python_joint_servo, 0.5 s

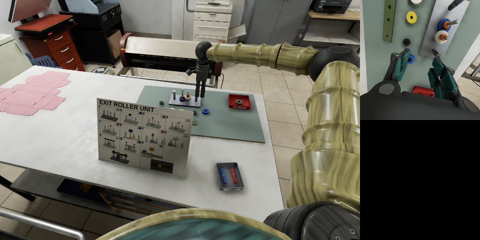R joints 101 58 68 87 96 78 -31, 807 -466 140, 1 0 -100, 85 -53 1, 55. Torso joints 817. Base. Head -24 46. Camera 124 -35 726, 64 -28 -72, -41 -91 0
arm.servo_j([1.759, 1.017, 1.195, 1.519, 1.678, 1.356, -0.535])
arm.gripper.move(0.055)
torso.move(0.817)
base.move(0.000, 0.000, 0.000)
head.move(-0.422, 0.799)

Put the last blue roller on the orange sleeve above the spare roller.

arm.servo_j([1.729, 1.105, 1.145, 1.621, 1.631, 1.284, -0.516])
head.move(-0.420, 0.798)
